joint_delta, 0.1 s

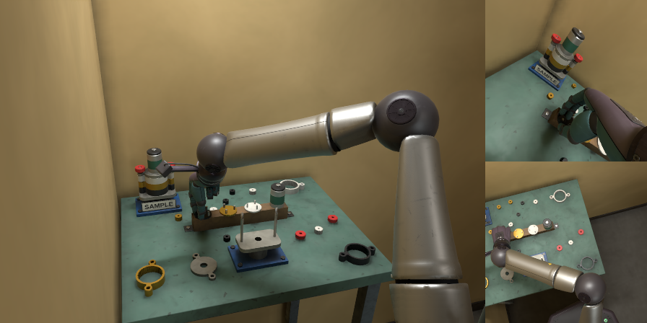R joints 25 42 60 90 -75 52 71, 633 121 57, 0 0 -100, 98 -18 0, 15, tips 15 32 124, 24 63 126, 6 61 125, -10 41 60, -21 40 55. Torso joints 554. Base. Camera -135 406 585, 80 -42 -43, -45 -89 2

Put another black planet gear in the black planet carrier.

R527487526501527495446501t500500500i500500500m500500500r500499505l501500501 B500500500
